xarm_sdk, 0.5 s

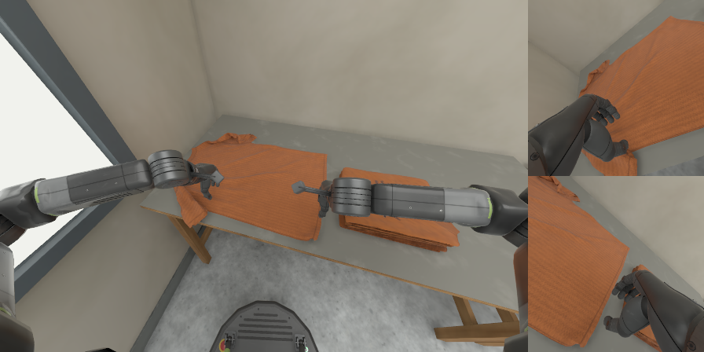R 415 -168 106, 1 0 -100, 97 -23 1, 42, tips 15 19 124, 21 75 126, 4 75 125, -13 75 122, -27 78 109. L 466 192 111, 0 0 -100, -99 15 0, 42, tips 15 -19 124, 21 -75 125, 4 -76 125, -12 -76 121, -28 -77 109. Base. Head 2 44. Camera 96 3 578, 69 3 -73, 4 -100 0
right.set_servo_cartesian([414.8, -168.1, 105.9, 179.7, -0.1, 76.6])
right.set_gripper_position(371)
right.move_thumb(15.0, 18.5, 124.4)
right.move_index(21.2, 75.3, 125.5)
right.move_middle(3.9, 75.5, 125.4)
right.move_ring(-12.9, 75.5, 121.9)
right.move_little(-27.4, 78.0, 108.9)
left.set_servo_cartesian([466.4, 191.8, 111.3, -179.9, -0.3, -98.4])
left.set_gripper_position(368)
left.move_thumb(15.3, -18.8, 124.2)
left.move_index(21.1, -75.2, 125.1)
left.move_middle(3.8, -75.6, 125.3)
left.move_ring(-12.4, -75.9, 121.3)
left.move_little(-27.5, -77.4, 109.4)
base.move(0.0, 0.0, 0.0)
head.move(2.0, 44.0)

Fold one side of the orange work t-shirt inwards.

right.set_servo_cartesian([366.0, -138.5, 63.9, 179.9, -0.1, 76.6])
right.set_gripper_position(373)
right.move_thumb(15.1, 18.3, 124.4)
right.move_index(21.1, 75.4, 125.5)
right.move_middle(3.9, 75.6, 125.3)
right.move_ring(-12.9, 75.5, 121.8)
right.move_little(-27.5, 78.1, 108.9)
left.set_servo_cartesian([459.5, 246.2, 82.5, -179.9, -0.3, -103.7])
left.set_gripper_position(371)
left.move_thumb(15.5, -18.5, 124.2)
left.move_index(21.1, -75.2, 125.0)
left.move_middle(3.8, -75.7, 125.3)
left.move_ring(-12.3, -76.0, 121.3)
left.move_little(-27.5, -77.6, 109.3)
base.move(-0.1, 0.1, 0.0)
head.move(1.8, 44.0)
